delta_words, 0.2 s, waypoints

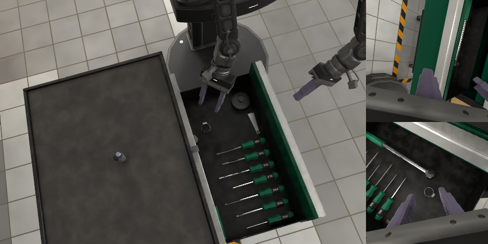R 32 1119 480, -22 90 -39, -88 -1 48, 53. L 353 1135 510, -60 74 -29, -74 -66 -16, 0. Camera 1954, -5 94 35, 100 6 0

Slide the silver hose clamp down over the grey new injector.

R right 5 down 54 away 8 tipaway 1 ccw 4 tipright 1 L right 0 tipaway 0
